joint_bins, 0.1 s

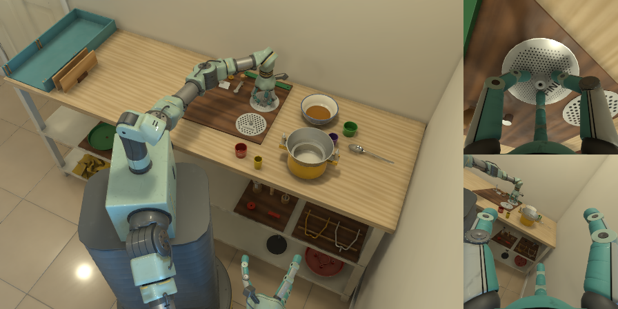R joints 23 61 30 108 -76 98 -148, 379 -343 397, 37 92 -10, 93 -37 -3, 142, tips 0 -82 147, 71 41 147, -71 41 147. L joints 69 63 -65 49 -135 107 -102, 481 638 28, 0 0 -100, 62 -79 0, 40, tips 0 28 146, 24 -14 146, -24 -14 147. Torso joints 353. Base. Camera 255 -780 1421, 3 62 -78, 100 -7 -2

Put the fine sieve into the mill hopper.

128 128 128 128 128 128 128 255 128 128 128 128 128 128 128 128 128 128 128 128 128 128 128 128 63 128 125 128 125 130 128 131 130 128 128 128 128 128
